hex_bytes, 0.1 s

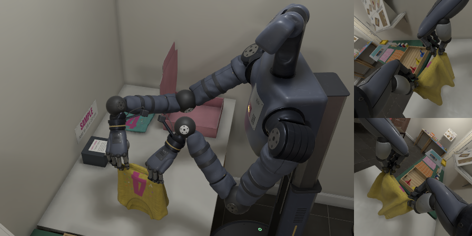R -188 998 948, 8 100 -3, -1 -3 -100, 0, tips 16 38 124, 22 53 126, 3 54 126, -13 48 122, -28 49 109. L -78 999 895, -8 100 5, 76 3 64, 0, tips 16 -40 124, 22 -54 127, 2 -50 125, -13 -47 122, -28 -49 109. Base. Camera 1264, 0 63 77, 100 0 0

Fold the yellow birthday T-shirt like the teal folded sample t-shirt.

8157AD7BA7B17ED896FFF8008008008008008008008008008008008008008008008287FF7C082D81088BFFF800800800800800800800800800800800800800800800800800800
